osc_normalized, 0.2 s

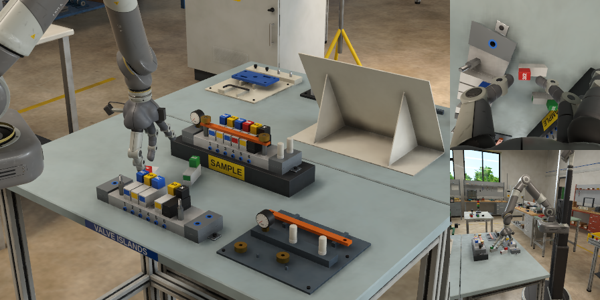R 480 167 83, 3 3 -100, 69 72 4, 44, tips 0 -35 176, 30 125 156, 0 32 178, -30 123 158. Base. Camera -143 -1549 938, 41 81 -42, 89 -46 -2

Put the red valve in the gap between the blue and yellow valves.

[-0.003, 0.001, -0.091, -0.005, 0.013, 0.014, 0.68, 0.000, 0.028, 0.000, 0.000, 0.000, 0.000, 0.000, -0.033, 0.001, 0.000, 0.000, 0.000, 0.000, 0.000, 0.000]
